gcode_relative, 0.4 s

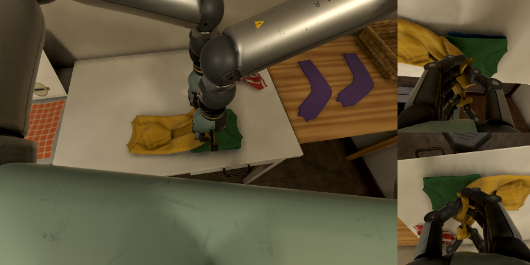R 363 1 982, 6 4 -100, -23 97 2, 4, tips 0 -9 143, 23 3 144, 0 13 147, -23 6 145. L 480 28 977, -9 -1 -100, 24 -97 -1, 3, tips 0 9 143, 23 -5 144, 0 -11 147, -23 -6 145. Base. Head 6 64. Camera 117 6 1495, 43 4 -90, 10 -100 0

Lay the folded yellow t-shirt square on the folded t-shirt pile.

T1 G91 G1 X12.7 Y-31.6 Z-30.1 A0.1 B-0.2 C0.7 S0.0
T2 G91 G1 X13.0 Y-30.2 Z-30.1 A-0.1 B0.1 C1.1 S0.0
